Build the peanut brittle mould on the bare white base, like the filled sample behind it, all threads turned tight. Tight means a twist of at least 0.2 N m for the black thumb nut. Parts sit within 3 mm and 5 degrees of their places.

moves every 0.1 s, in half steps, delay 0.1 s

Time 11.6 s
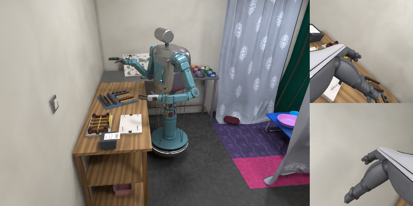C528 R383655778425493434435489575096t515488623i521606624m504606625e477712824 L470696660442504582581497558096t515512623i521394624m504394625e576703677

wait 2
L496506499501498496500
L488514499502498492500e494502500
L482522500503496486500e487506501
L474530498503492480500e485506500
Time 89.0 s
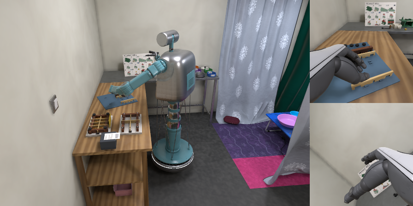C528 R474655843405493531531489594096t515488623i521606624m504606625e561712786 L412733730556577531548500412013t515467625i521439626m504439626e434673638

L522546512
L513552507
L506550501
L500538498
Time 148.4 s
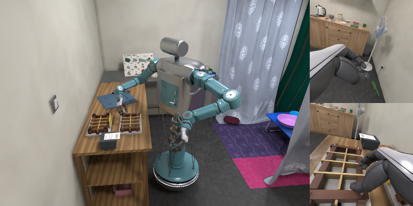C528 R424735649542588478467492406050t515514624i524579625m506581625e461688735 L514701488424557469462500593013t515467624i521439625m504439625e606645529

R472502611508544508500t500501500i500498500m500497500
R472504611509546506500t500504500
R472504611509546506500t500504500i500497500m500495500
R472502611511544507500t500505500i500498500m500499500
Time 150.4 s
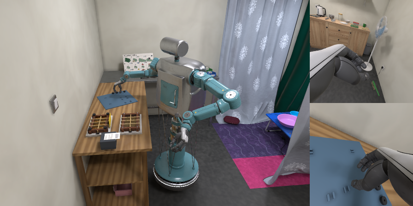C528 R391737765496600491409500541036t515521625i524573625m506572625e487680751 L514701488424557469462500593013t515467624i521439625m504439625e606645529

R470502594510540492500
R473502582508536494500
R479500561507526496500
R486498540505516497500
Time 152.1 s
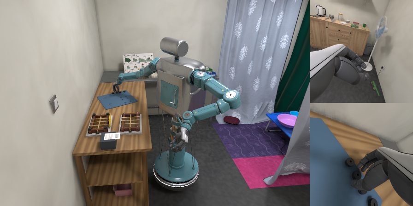C528 R383749790500600500430500571036t515521625i524573625m506572625e465680745 L514701488424557469462500593013t515467624i521439625m504439625e606645529

hold
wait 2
Rt500506500i500495500m500495500
hold
Ri500495500
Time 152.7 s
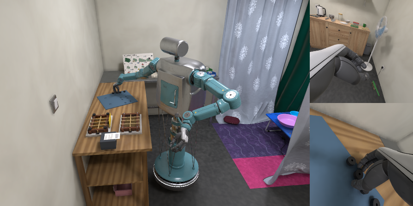C528 R383750790500600500430500571035t515522625i524572625m506571625e464680744 L514701488424557469462500593013t515467624i521439625m504439625e606645529

Rt500505500i500495500m500495500
Rt500505500i500495500m500495500
Ri500495500m500495500
Rt499500500i500495500m501500500
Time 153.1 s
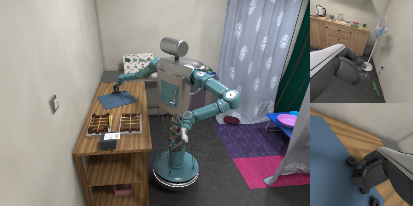C528 R383750790500600500430500571022t515528625i524565625m506565625e464680744 L514701488424557469462500593013t515467624i521439625m504439625e606645529

Rt500504499i500498499m500498499
R500502500t501512497i499496499m500495498
Rt502519494i499494498m499492497
Rt502515495i499494498m500493497
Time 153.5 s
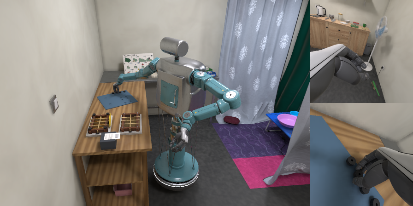C528 R383750790500600500430500571019t515529625i524563625m506564625e464680744 L514701488424557469462500593013t515467624i521439625m504439625e606645529

R502500500t501514496i499493498
R502492499m500492497
R503474495500496500500
R507458479500488500500
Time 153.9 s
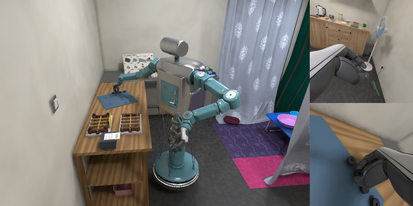C528 R383749790500600500430500571018t516531624i524563625m506564625e464680744 L514701488424557469462500593013t515467624i521439625m504439625e606645529

R517450457500474500500
R527454433500460500500t501515496i499493498e578488536
R534466412498446500500t501517495i499492497m500492497
R540480397498438500500t501519494i498491497m500491497
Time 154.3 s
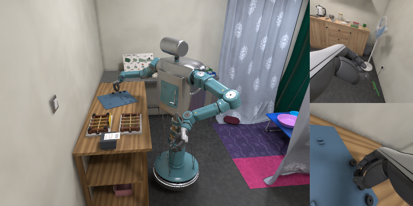C528 R386740782500600501419499558018t516530624i524563625m506563625e476679750 L514701488424557469462500593013t515467624i521439625m504439625e606645529

R541490393498436500500i498490497
R542496391498436500500m499490496
R542498391498434500500
R542500391498434500500e532496504
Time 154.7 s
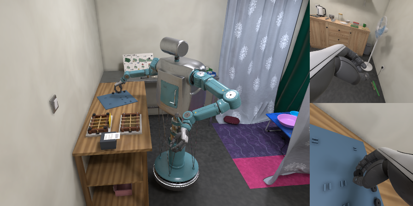C528 R395737760500600501402500518017t516531624i524563625m506563625e490676754 L514701488424557469462500593013t515467624i521439625m504439625e606645529

R539500392498436500500e525500500
R539500392498436500500e517508496
R542500391498434500500e512510495
R540500390498434500500e500504498
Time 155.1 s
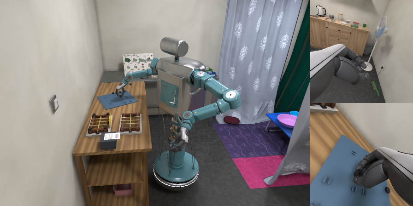C528 R403737738500600501404500473017t516531624i524563625m506563625e496676755 L514701488424557469462500593013t515467624i521439625m504439625e606645529

R540498390498434500500
R540498390500434500500
R540498390500436500500
R539498392499436498500
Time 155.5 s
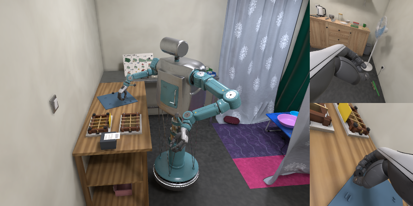C528 R412736716499600501426500432017t516531624i524563625m506563625e495675755 L514701488424557469462500593013t515467624i521439625m504439625e606645529

R541498393499436498500
R541498393498436500500
R539498392498436500500
R539498392498436500500
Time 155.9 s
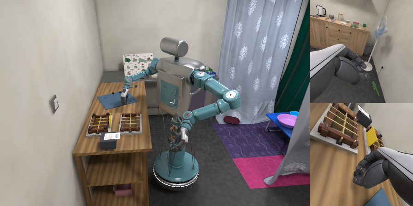C528 R421736694500600501464500407017t516531624i524563625m506563625e485674755 L514701488424557469462500593013t515467624i521439625m504439625e606645529

R540498390498436500500
R541498395500436500500
R538498398500440498500
R534496403500442498500
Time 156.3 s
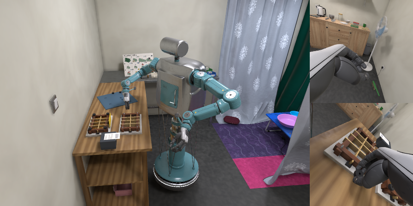C528 R429736671500600500509500400017t516531624i524563625m506563625e466673750 L514701488424557469462500593013t515467624i521439625m504439625e606645529

R533496407498444500500
R534498405498444500500
R537498400498442500500
R539496394498438500500
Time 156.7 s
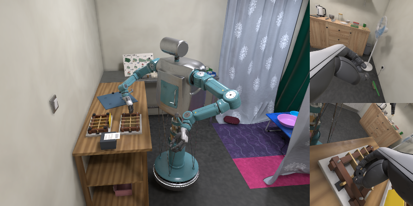C528 R436735655500600501544501410017t516531624i524563625m506563625e451679735 L514701488424557469462500593013t515467624i521439625m504439625e606645529

R540496390500436500500
R540496390500436500500
R540496390500438500500
R541496395500440500500
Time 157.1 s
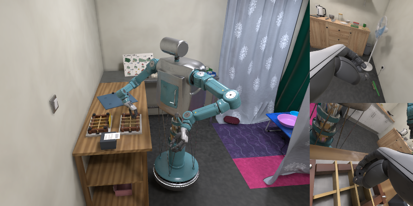C528 R445735630500600501582500443017t516531624i524563625m506563625e443691708 L514701488424557469462500593013t515467624i521439625m504439625e606645529

R536496404500444500500
R531498419498452500500
R523498440498464500500
R516498461500476500500
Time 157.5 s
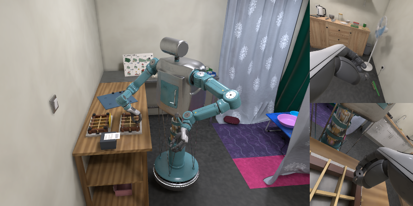C528 R452734610500600501598500479017t516531624i524563625m506563625e441692680 L514701488424557469462500593013t515467624i521439625m504439625e606645529

R507500479500488500500
hold
hold
hold
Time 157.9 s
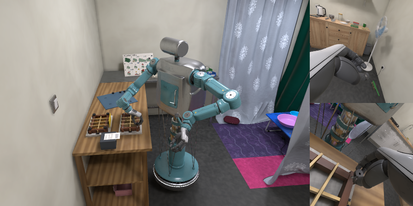C528 R454734605500600501600500491017t516531624i524563625m506563625e442691671 L514701488424557469462500593013t515467624i521439625m504439625e606645529

hold
R500504502
R498508501
R498510501
